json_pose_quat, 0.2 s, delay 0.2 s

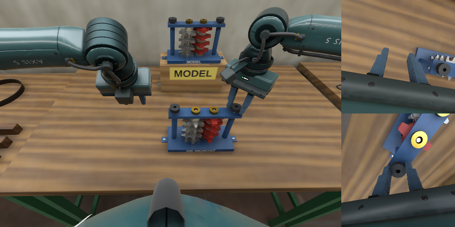R 445 -196 161, 0 0 -100, 70 72 0, 29. L 453 92 183, 42 0 -91, 0 -100 0, 38. Base. Camera 109 -1 481, 70 -1 -72, -2 -100 0
{"right": {"position": [0.445, -0.196, 0.161], "rotation": [0.001, 0.376, 0.927, 0.002], "gripper": 0.029}, "left": {"position": [0.453, 0.092, 0.183], "rotation": [0.000, 0.976, 0.001, 0.217], "gripper": 0.038}, "base": [0.000, 0.000, 0.000]}

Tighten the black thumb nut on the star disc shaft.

{"right": {"position": [0.445, -0.196, 0.160], "rotation": [-0.001, 0.376, 0.927, 0.002], "gripper": 0.000}, "left": {"position": [0.453, 0.081, 0.185], "rotation": [-0.001, 0.976, 0.005, 0.217]}}
